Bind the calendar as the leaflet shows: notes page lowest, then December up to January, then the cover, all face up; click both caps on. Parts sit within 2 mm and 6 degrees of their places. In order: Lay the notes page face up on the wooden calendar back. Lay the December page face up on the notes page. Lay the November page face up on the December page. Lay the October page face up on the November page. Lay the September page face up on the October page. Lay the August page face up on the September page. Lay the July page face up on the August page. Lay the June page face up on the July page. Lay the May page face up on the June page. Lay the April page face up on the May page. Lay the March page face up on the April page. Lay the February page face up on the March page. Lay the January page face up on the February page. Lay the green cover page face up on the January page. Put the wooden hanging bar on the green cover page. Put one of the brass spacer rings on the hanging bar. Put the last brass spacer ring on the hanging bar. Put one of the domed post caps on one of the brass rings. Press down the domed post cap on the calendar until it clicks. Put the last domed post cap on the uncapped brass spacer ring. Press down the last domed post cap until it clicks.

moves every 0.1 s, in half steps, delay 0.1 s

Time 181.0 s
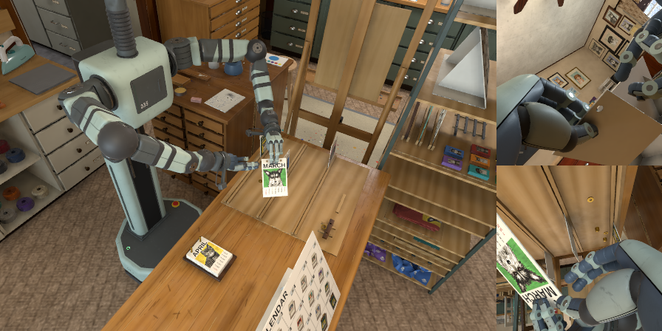C545 R513694443599500512492577564014t513526604i520552606m505553605r492533555e425627392 L529695448509564424492577564000t512466604i520456605m504457605r492464547e510642551

hold
hold
R508494502512498503500
R520492503521496508500
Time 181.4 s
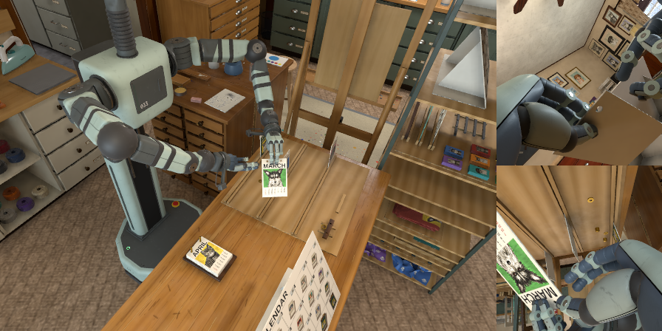C545 R514694443599500512492576564014t513526604i520552606m505553605r492533555e425627391 L529695447509564424492577564000t512466604i520457605m504457605r492464547e510642550

R526494503515498506500
R526498503
R515498504
hold
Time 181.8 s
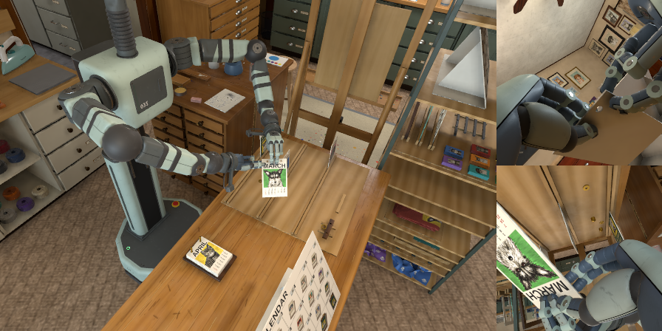C545 R519694444599503514488570571014t513526604i520552606m505553605r492533555e427629393 L529695447509564424492577564000t512466604i520457605m504457605r492464547e510642550

L496498501
hold
hold
hold
